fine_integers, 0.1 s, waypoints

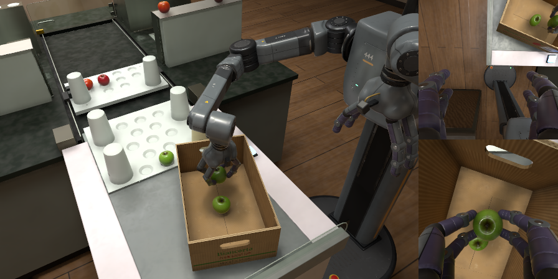R 645 -142 105, -5 -21 -98, -100 0 5, 41, tips 23 -31 175, 22 29 175, -22 31 175, -22 -30 175. L 420 226 423, 0 0 -100, 0 -100 0, 151, tips 22 88 176, 22 -88 176, -22 -88 176, -22 88 176. Camera 1027 564 958, -34 -68 -65, -88 48 -4
64516,-14162,10531,20973,-20843,1670,4110,2271,-3127,17486,2211,2903,17458,-2211,3103,17487,-2211,-3018,17491,42035,22556,42337,-31415,1,8,15130,2211,8761,17589,2211,-8766,17586,-2211,-8767,17586,-2211,8768,17585

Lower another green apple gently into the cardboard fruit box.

64219,-14900,5465,21162,-20736,1683,2700,2253,-2198,17236,2211,1726,17120,-2211,1556,17064,-2211,-1495,17064,42040,22474,42382,-31416,6,3,15130,2211,8762,17588,2211,-8770,17584,-2211,-8770,17584,-2211,8770,17584
